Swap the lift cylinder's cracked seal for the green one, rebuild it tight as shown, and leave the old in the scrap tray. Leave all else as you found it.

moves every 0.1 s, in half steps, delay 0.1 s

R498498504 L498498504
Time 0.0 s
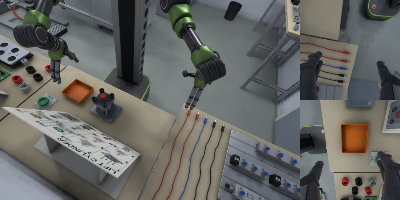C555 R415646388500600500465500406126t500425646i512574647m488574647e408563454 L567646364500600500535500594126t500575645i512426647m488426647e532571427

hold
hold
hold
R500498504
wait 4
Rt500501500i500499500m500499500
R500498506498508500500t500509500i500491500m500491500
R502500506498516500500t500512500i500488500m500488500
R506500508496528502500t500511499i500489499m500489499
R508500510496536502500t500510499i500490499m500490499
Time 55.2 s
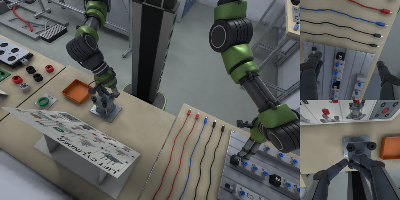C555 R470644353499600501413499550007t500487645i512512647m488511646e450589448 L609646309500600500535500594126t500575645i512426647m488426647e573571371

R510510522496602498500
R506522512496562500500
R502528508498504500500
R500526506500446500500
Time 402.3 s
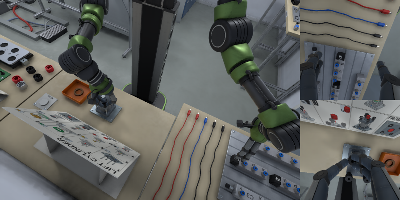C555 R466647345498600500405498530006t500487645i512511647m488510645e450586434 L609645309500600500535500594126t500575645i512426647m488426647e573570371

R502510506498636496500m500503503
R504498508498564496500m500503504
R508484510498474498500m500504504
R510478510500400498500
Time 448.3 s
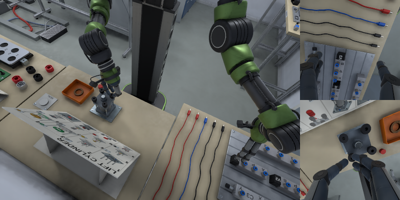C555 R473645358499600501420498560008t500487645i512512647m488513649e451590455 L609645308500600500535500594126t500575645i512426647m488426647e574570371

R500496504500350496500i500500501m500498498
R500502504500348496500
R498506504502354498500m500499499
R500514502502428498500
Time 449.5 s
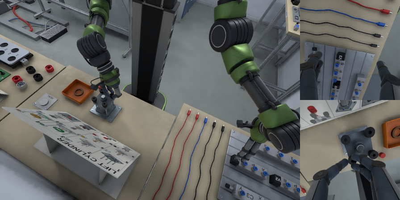C555 R472647357499600501428498569006t500487645i512512646m488509644e451590453 L609645308500600500535500594126t500575645i512426647m488426647e573570371

R508488508498504498500i500499500m500504504
R508480508498428498500i500498500m500506505
R508480508500380498500i500496499m500507504
R504484504498358498500m500503501
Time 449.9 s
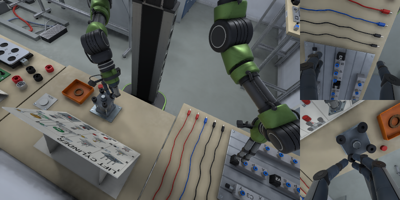C555 R473646358499600501428499570008t500487645i512513647m488512648e451590456 L609645308500600500535500594126t500575645i512426647m488426647e573570371

R502492504498350498500i500499500m500499498
R500498502500348496500
R498504502502348498500
R498510504502378498500
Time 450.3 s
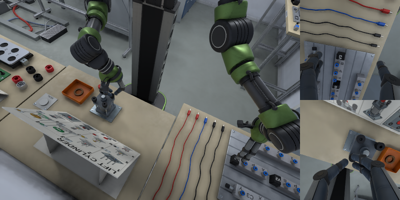C555 R473645358499600499401499490007t500487645i512511647m488512647e451589445 L609645308500600500535500594126t500575645i512426647m488426647e574570371

R500518504502468498500
R502522502502560498500
R500516502500622498500
R500516504500644498500
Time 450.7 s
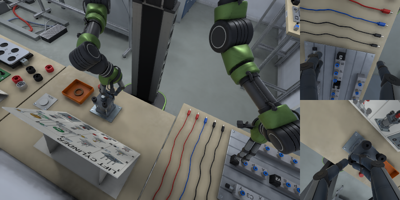C555 R473647357499600500403499477007t500487645i512511647m488512646e451587439 L609646308500600500535500594126t500575645i512426647m488426647e573570371

R500514506500650498500m500499501
R500514504500648498500
R502512504498644498500m500501503
R504510504496628496500
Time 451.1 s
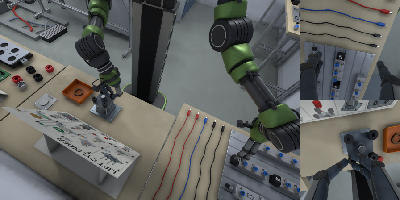C555 R472647357498600501420498559006t500487645i512512647m488510644e451590452 L609645309500600500535500594126t500575645i512426647m488426647e573570371

R506498506496556496500
R508484508498472496500i500499499
R510480508500404498500m500503503
R510482508498370498500
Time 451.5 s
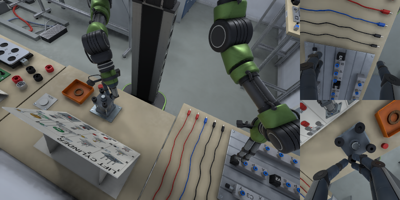C555 R472646358500600501436499577007t500487645i512514648m488511647e451590457 L609645308500600500535500594126t500575645i512426647m488426647e573570371

R504488504498354498500m500501500
R500494504500350498500m500499499
R498500504500348498500
R498506504502348498500
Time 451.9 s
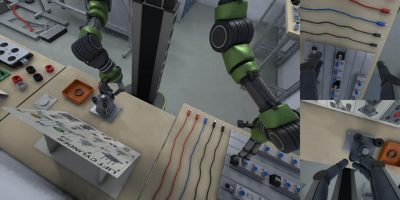C555 R473645358498600500400498503007t500487645i512511646m488512647e451589447 L609645309500600500535500594126t500575645i512426647m488426647e574570371

R500506504502380496500
R502502504502428496500
R502500504502470498500
R500498504
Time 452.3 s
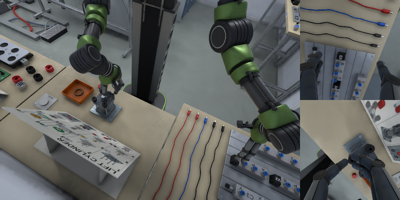C555 R473646358500600500417500444007t500487645i512511646m488511647e452586436 L609646308500600500535500594126t500575645i512426647m488426647e573570371

hold
hold
R498510500500550500500
R498520500500600500500
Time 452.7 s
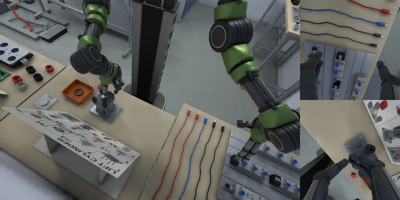C555 R473646358500600500418500443007t500487645i512511646m488511647e452586435 L609645309500600500535500594126t500575645i512426647m488426647e573571371

R498520500500636500500
R500516504500648500500
R500514506500650498500m500501501
R502514508500650498500
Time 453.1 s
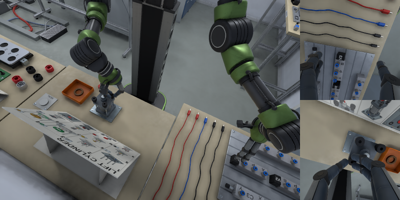C555 R473647357498600500401498516007t500487645i512511646m488511645e451588444 L609645309500600500535500594126t500575645i512426647m488426647e573570371

R502512506498644498500m500501502
R502510506496636498500m500502503
R504500506496572496500
R508486508496488496500m500502504
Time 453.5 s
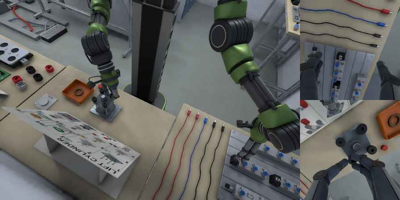C555 R472647357499600501444498583006t500487645i512511647m488511645e451590456 L609645308500600500535500594126t500575645i512426647m488426647e573570371

R510480510500414498500
R510482510500374498500m500503503
R504486506498356498500m500500499
R502494504498350498500
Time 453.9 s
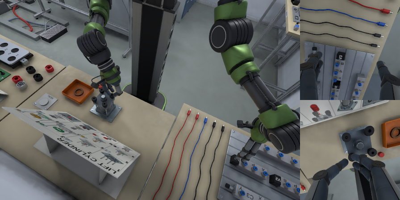C555 R473645358499600501413498550008t500487645i512512647m488513649e451590454 L609646308500600500535500594126t500575645i512426647m488426647e574570371

R498498502500348496500m500499498
R498506502502348498500
R498512504502394498500
R502520504502486498500
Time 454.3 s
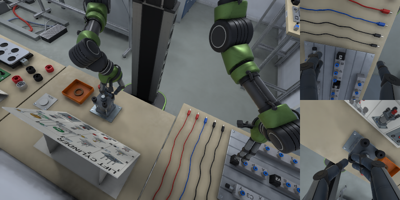C555 R473646358499600499406499465007t500487645i512511646m488512647e451588441 L609645308500600500535500594126t500575645i512426647m488426647e573570371

R502520502502574498500
R500516502500628498500
R500514504500646498500
R500514506500650498500m500499502
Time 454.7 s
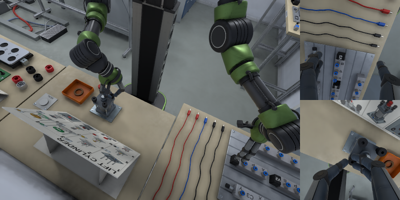C555 R473647357499600500400499502007t500487645i512511646m488512645e451588442 L609645309500600500535500594126t500575645i512426647m488426647e573570371

R500512506500648498500
R502512506498642498500
R504508504496616496500m500501503
R506496506496538496500i500501500
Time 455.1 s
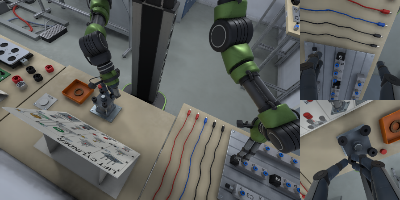C555 R472647357498600502436498577006t500487645i512511646m488511645e451590454 L609645308500600500535500594126t500575645i512426647m488426647e573570371

R510482508498456498500m500501503
R510480510500396498500
R508482506498366500500
R502490504498354498500m500499499
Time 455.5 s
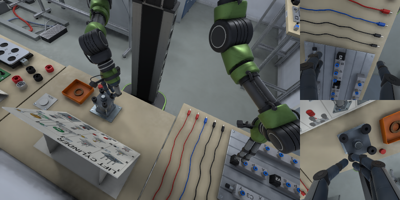C555 R473645358499600501420498560007t500487645i512512646m488512648e451590455 L609646308500600500535500594126t500575645i512426647m488426647e573570371

R500496504500350496500
R498502504502348496500
R498508504502354496500
R500516502502428498500
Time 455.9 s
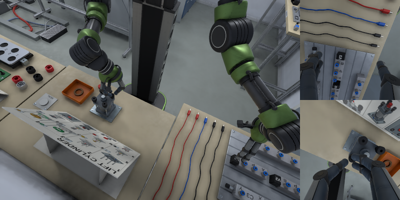C555 R473645358499600500403499477007t500487645i512512646m488511647e451588443 L609645308500600500535500594126t500575645i512426647m488426647e574570371

R502522502502526498500
R500520502502604500500
R500514504500638500500
R500514506500648498500
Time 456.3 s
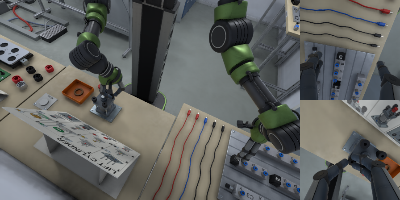C555 R473647357499600500401499490007t500487645i512512646m488511646e451587440 L609645308500600500535500594126t500575645i512426647m488426647e573570371

R500514506498650498500
R500512506498646496500m500501502
R502512506498640498500
R504502504496588496500m500502503
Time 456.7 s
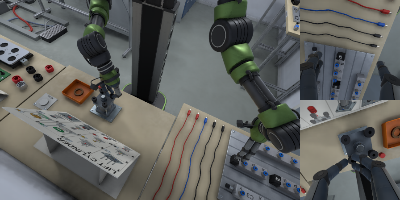C555 R472647357499600501428498569007t500487645i512512646m488511645e451590453 L609645309500600500535500594126t500575645i512426647m488426647e573570371

R506484506496504496500
R502474510498428498500
R490476514498384500500i500498500m500502502
R470484520498366498500i500499500m500499500
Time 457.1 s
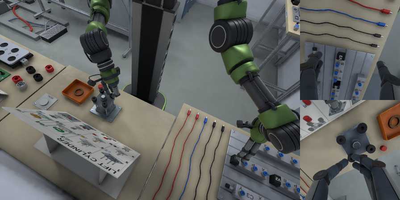C555 R472645358499600501428499569008t500487645i512512647m488513648e451590457 L609646308500600500535500594126t500575645i512426647m488426647e573570371

R450494529500362498500m500499499
R440498533500360496500
R444500531502360498500
R460504524502382498500
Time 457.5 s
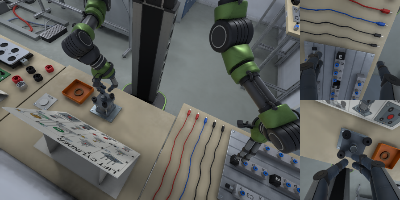C555 R464644362499600499400499496007t500487645i512512647m488512647e450589450 L609645308500600500535500594126t500575645i512426647m488426647e574570371

R480512514502426498500
R492518508502488500500
R498522502502558500500
R498520502502610500500
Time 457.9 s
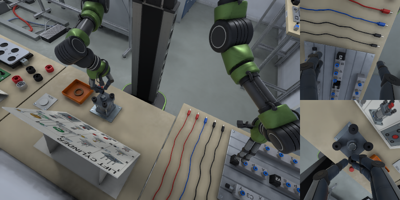C555 R461647364500600500408500461007t500487645i512512647m488512647e449588444 L609646308500600500535500594126t500575645i512426647m488426647e573570371

R498516502500638500500
R500514504500648498500m500500501
R500514506500652498500
R502512506498648498500m500501502
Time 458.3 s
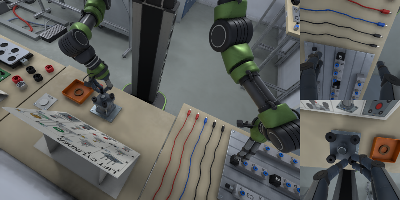C555 R460647363499600501407498537006t500487645i512512647m488511645e449590454 L609645309500600500535500594126t500575645i512426647m488426647e573570371

R502512506498640498500m500502503
R504508506496618498500m500503504
R506496506496546498500
R510482506498466498500m500505505
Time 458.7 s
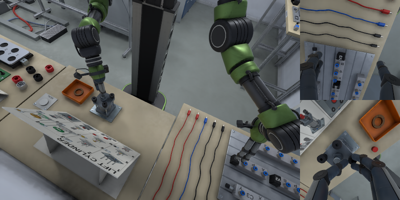C555 R459647363499600501459499591006t500487645i512513647m488508645e450591464 L609645308500600500535500594126t500575645i512426647m488426647e573570371

R510480506498402498500i500497499m500506504
R508482504498370498500m500506503
R504490504498356498500m500501499
R500494504500350498500i500499500m500499498
